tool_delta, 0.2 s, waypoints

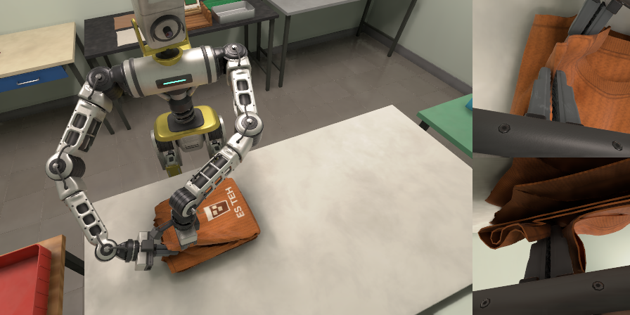R -244 849 290, 87 47 15, -19 3 98, 2. L -201 788 289, -18 97 -18, -43 9 90, 5. Base. Camera 912, -3 78 63, 100 4 0

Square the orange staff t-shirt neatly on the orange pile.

R499500499500500500519 L500500500500500500497 B500500500
